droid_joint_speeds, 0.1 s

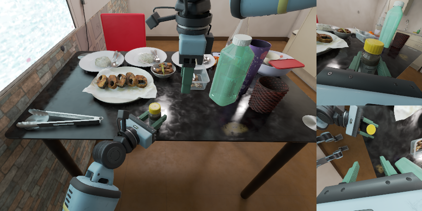R joints 157 10 -119 73 -52 82 146, 577 -64 228, 0 0 -100, 100 -8 0, 62. L joints 46 -4 -16 101 40 -35 143, 623 8 51, 78 -62 -8, -62 -78 -1, 42. Torso joints 305. Camera 228 1 461, 73 1 -68, 1 -100 0

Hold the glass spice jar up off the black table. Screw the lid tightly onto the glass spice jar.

[0.00, 0.00, 0.00, 0.00, 0.00, 0.00, 0.00, 0.44, 0.00, 0.00, 0.00, 0.00, 0.00, 0.00, 0.00, 0.34, 0.000]
